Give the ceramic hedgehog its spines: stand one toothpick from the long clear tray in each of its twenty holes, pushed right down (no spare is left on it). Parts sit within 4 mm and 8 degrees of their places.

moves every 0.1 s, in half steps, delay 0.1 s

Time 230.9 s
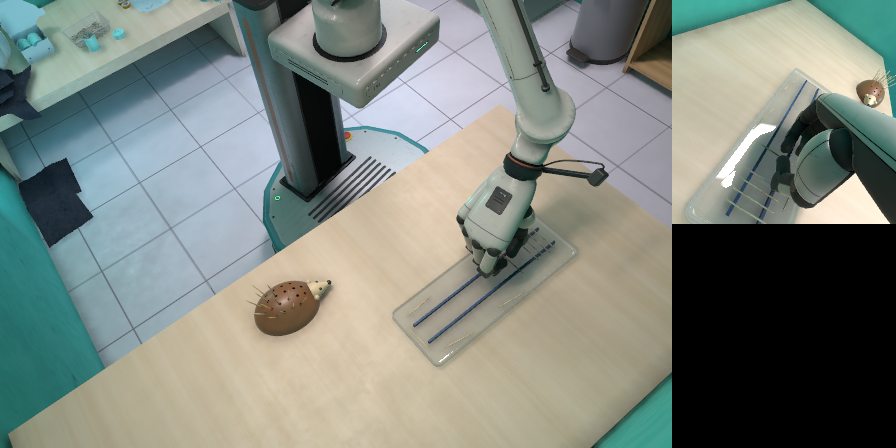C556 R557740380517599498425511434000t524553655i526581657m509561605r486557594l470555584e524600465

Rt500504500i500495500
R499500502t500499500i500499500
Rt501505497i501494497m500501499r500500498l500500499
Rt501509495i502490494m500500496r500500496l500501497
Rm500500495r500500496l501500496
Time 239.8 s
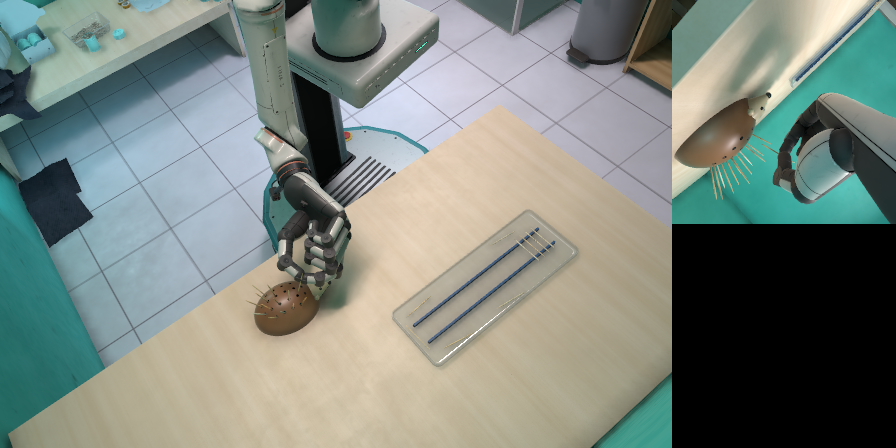C556 R464715361469500405591528470000t524559654i527574656m509562600r486558590l469556581e465601457

R499508502500502500500
R499508502500504500500
R501508503
R501508503498502499500
R502498501500500500500
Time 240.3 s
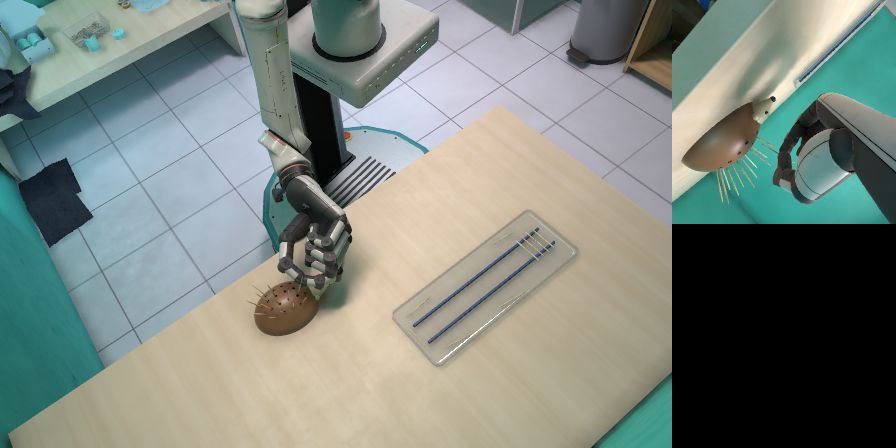C556 R463718361467500406591528468000t524559654i527574656m509562600r486558590l469556581e465603455

hold
R501494503500500500500
hold
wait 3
R499500502
R497504501500502500500
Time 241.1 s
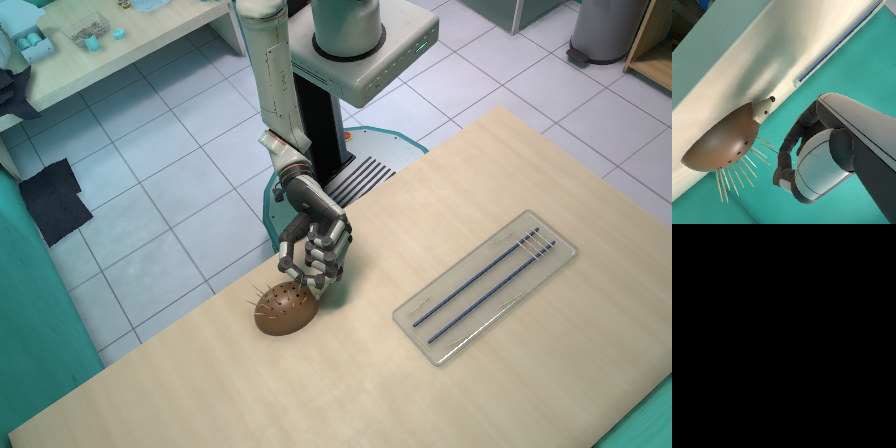C556 R463717361467500406591527468000t524559654i527574656m509562600r486558590l470556581e465603455

R497506501
R499504502
R499504502
R499504502
R499504502
